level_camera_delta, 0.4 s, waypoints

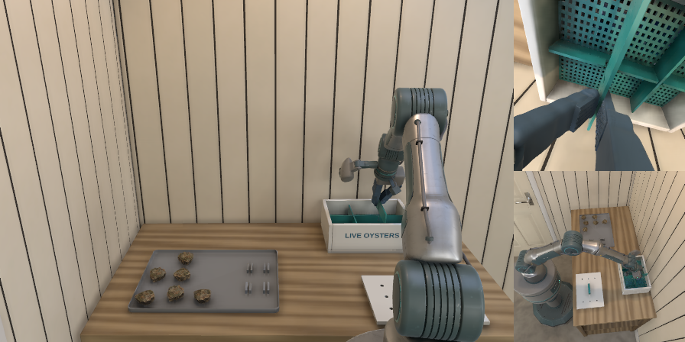R 397 625 1376, 0 90 44, -100 -1 2, 3. Base. Camera 755, -1 35 94, 100 2 0

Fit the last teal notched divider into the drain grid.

R500511501496500500497 B500500500
